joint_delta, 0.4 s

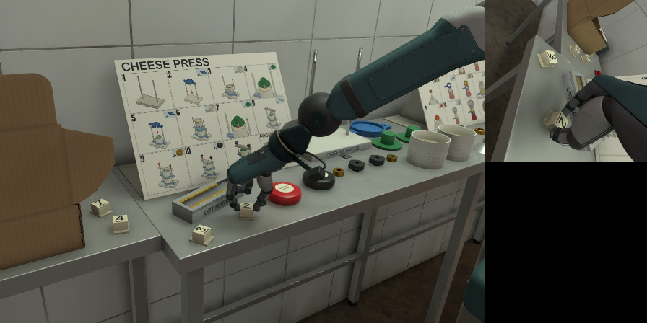R joints 61 13 114 13 -24, 320 -473 25, -17 -19 -97, 74 -68 0, 12, tips 15 27 124, 16 64 125, 6 44 67. Torso joints 458. Base. Camera 831 17 430, -65 -64 -40, -72 69 5

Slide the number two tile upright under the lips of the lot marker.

R488484545421341488t500504499i500496499m500500500
